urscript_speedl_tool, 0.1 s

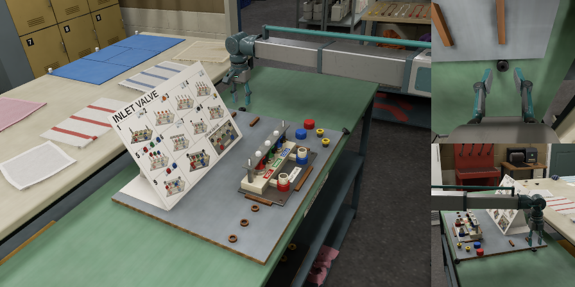R 43 657 1318, 0 100 0, -85 0 53, 43. Camera 709, -5 54 84, 100 9 0

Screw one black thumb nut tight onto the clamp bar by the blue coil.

speedl(in_tool([-0.001, 0.000, 0.051, 0.00, 0.00, 0.00]), a=5)
rq_move(141)
